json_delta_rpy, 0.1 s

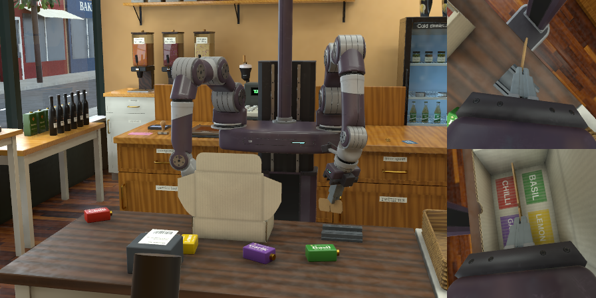R 396 -147 42, 1 57 -82, 100 -1 1, 2. L 333 195 106, -33 -24 -91, -57 82 -1, 2. Base. Camera 2068 216 593, -96 -20 -19, -21 98 -1

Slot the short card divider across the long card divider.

{"right": {"position": {"x": 0.1, "y": -0.4, "z": -0.1}, "grip": 0.00}, "left": {"position": {"x": 0.1, "y": -5.5, "z": 1.3}, "rotation": {"roll": 1.1, "pitch": -0.2, "yaw": -6.9}, "grip": 0.00}}
